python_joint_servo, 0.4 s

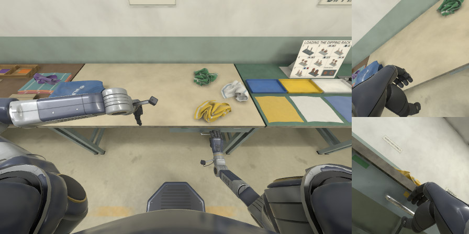R joints -91 -18 59 41 39 61 -7, 483 -251 727, 85 0 -53, 53 0 85, 39, tips 15 19 124, 21 74 125, 4 74 125, -13 75 121, -27 77 109. L joints 51 94 -97 121 57 -78 86, 434 175 1023, -9 -1 -100, -98 -18 9, 52, tips 15 -13 125, 21 -81 125, 4 -80 125, -13 -81 122, -28 -82 109. Torso joints 639. Base. Head 0 54. Camera 106 0 1490, 58 0 -81, 0 -100 0
right.servo_j([-1.585, -0.306, 1.025, 0.721, 0.680, 1.063, -0.122])
right.gripper.move(0.039)
right.move_thumb(0.015, 0.019, 0.124)
right.move_index(0.021, 0.074, 0.125)
right.move_middle(0.004, 0.074, 0.125)
right.move_ring(-0.013, 0.075, 0.121)
right.move_little(-0.027, 0.077, 0.109)
left.servo_j([0.896, 1.644, -1.699, 2.116, 0.999, -1.359, 1.504])
left.gripper.move(0.052)
left.move_thumb(0.015, -0.013, 0.125)
left.move_index(0.021, -0.081, 0.125)
left.move_middle(0.004, -0.080, 0.125)
left.move_ring(-0.013, -0.081, 0.122)
left.move_little(-0.028, -0.082, 0.109)
torso.move(0.639)
base.move(0.000, 0.000, 0.000)
head.move(0.000, 0.950)

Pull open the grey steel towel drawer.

right.servo_j([-1.759, -0.266, 1.255, 0.635, 0.601, 1.058, -0.082])
left.servo_j([0.896, 1.642, -1.702, 2.118, 0.996, -1.358, 1.505])
left.move_middle(0.004, -0.079, 0.126)
left.move_ring(-0.013, -0.080, 0.121)
left.move_little(-0.028, -0.082, 0.110)
head.move(0.002, 0.950)
